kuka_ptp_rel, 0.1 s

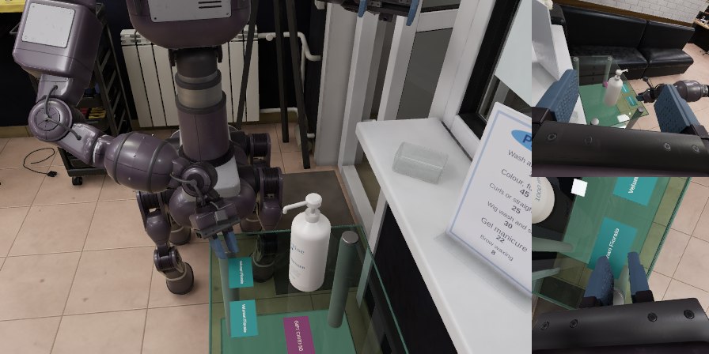R joints 50 24 -68 84 18 -56 -127, 612 15 740, 54 23 -81, 42 -91 1, 21. L joints -34 50 49 141 -66 32 -31, 374 417 1170, 87 -50 -7, -49 -87 6, 94. Torso joints 233. Camera 1250 -7 1480, -76 14 -64, 18 98 0

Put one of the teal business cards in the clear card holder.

R: PTP_REL {A1 0.26, A2 -0.66, A3 -0.09, A4 -1.42, A5 0.12, A6 0.67, A7 -0.20}
L: PTP_REL {A1 0.03, A2 0.01, A3 -0.04, A4 -0.05, A5 0.01, A6 0.02, A7 -0.03}
